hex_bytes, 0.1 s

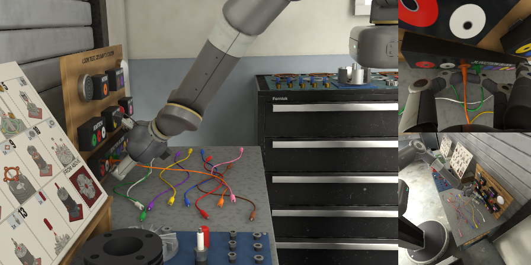R -222 358 1114, -66 59 47, 25 -42 87, 3, tips 0 -14 157, 30 115 165, 0 12 159, -30 113 167. Base. Camera 411, -1 24 97, 100 3 0

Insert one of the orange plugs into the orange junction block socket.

8158137FE80E7A57CEFFF8008008008007D980F8008008008007E3810800800800
